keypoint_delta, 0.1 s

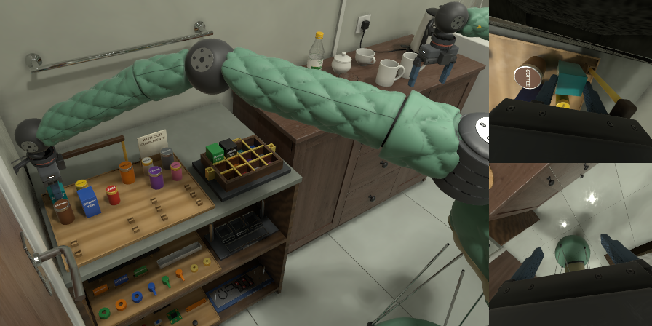R 626 591 1139, 0 100 0, 97 0 26, 110. L -529 790 799, -8 99 11, -54 -13 83, 50. Base. Camera 1609, 2 65 76, 100 -3 0

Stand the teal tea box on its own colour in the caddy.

R500500500 L502499500501500497496499504
